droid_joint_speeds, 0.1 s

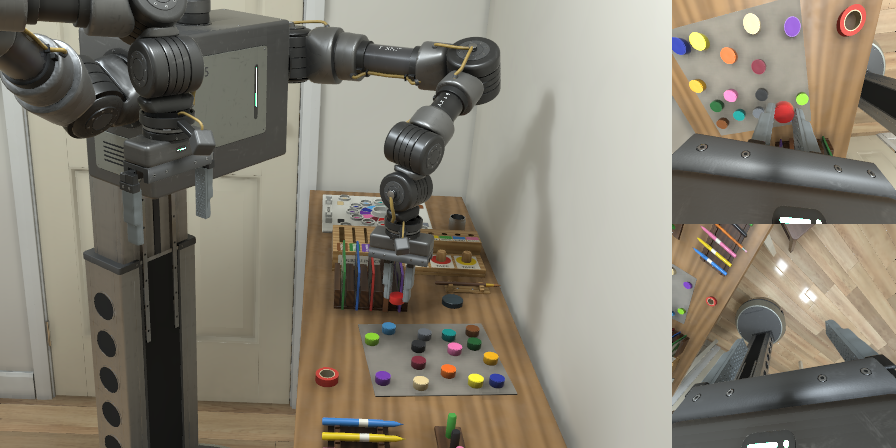R joints 147 54 -122 137 -78 33 167, 361 -350 405, 0 0 -100, 0 -100 0, 110. L joints 95 18 -117 114 -64 -7 -69, 439 138 131, 1 -1 -100, -95 -30 -1, 26. Torso joints 819. Base. Camera 1106 -1029 833, -53 75 -39, 81 59 5

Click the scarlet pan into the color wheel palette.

[0.03, 0.01, 0.00, -0.02, -0.02, 0.03, -0.04, 0.00, 0.12, 0.61, -0.15, 0.52, 0.00, -0.19, 0.33, 1.00, -0.012, 0.000, 0.000, 0.00]
